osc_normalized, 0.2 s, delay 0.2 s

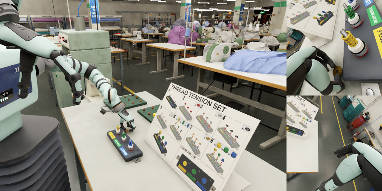R 467 -309 1225, 0 0 -100, 100 0 0, 81, tips 13 -10 103, 18 89 104, 3 90 105. L 452 256 802, 2 -1 -100, -96 28 -2, 10, tips 14 -22 91, 15 -53 92, 5 -37 58. Base. Camera 664 -575 1336, -14 92 -37, 99 15 -1

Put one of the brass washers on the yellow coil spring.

[0.000, 0.000, 0.000, 0.000, 0.000, 0.000, -1.00, 0.000, 0.000, 0.000, 0.000, 0.000, 0.000, 0.000, 0.000, 0.000, 0.006, -0.001, 0.085, 0.000, 0.000, 0.000, 0.80, 0.000, 0.000, 0.000, 0.000, 0.000, 0.000, 0.000, 0.000, 0.000, 0.000, 0.000, 0.000]
